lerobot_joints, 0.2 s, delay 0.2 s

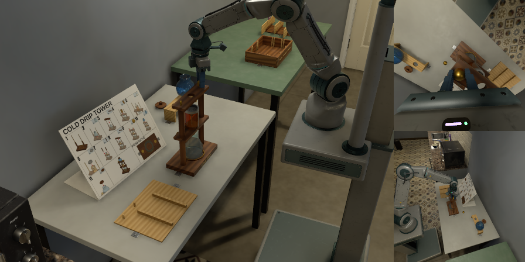R joints -46 28 -47 102 24 60 -47, 538 94 321, 0 0 -100, -62 78 0, 27. Torso joints 597. Base. Camera -69 1550 1167, 33 -76 -56, -92 -39 -1
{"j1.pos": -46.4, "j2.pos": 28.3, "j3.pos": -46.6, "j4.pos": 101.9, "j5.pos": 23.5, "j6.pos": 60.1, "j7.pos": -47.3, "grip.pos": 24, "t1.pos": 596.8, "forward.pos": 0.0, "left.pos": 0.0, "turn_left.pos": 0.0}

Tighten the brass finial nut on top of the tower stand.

{"j1.pos": -55.0, "j2.pos": 34.4, "j3.pos": -60.8, "j4.pos": 102.0, "j5.pos": 33.6, "j6.pos": 63.9, "j7.pos": -0.2, "grip.pos": 20, "t1.pos": 596.6, "forward.pos": -0.2, "left.pos": 0.0, "turn_left.pos": 0.0}
